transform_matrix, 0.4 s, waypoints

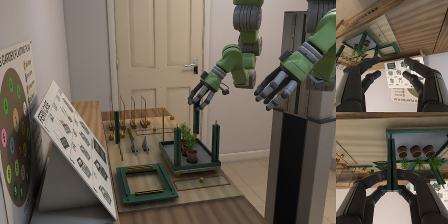R 437 -92 210, 62 -16 -77, 26 97 1, 13, tips 19 -14 146, 18 15 146, -18 4 143, -18 -6 143. L 499 353 336, 50 -41 -76, 64 77 0, 52, tips 18 34 147, 18 -33 146, -18 -33 146, -18 34 146. Base. Camera 1162 1003 550, -46 -84 -27, -87 48 -1
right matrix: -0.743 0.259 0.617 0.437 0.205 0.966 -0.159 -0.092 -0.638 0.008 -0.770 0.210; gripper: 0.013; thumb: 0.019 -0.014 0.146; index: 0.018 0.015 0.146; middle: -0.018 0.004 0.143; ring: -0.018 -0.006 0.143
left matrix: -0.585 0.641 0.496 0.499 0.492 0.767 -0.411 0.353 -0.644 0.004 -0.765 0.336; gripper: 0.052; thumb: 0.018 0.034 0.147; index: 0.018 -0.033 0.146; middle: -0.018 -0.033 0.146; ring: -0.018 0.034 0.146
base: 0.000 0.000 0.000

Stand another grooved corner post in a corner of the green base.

right matrix: -0.743 0.257 0.617 0.436 0.204 0.966 -0.157 -0.093 -0.637 0.010 -0.771 0.171; gripper: 0.000; thumb: 0.019 0.016 0.128; index: 0.018 -0.027 0.118; middle: -0.018 -0.030 0.118; ring: -0.018 0.028 0.119
left thumb: 0.018 0.034 0.146; index: 0.018 -0.034 0.146; middle: -0.018 -0.034 0.146
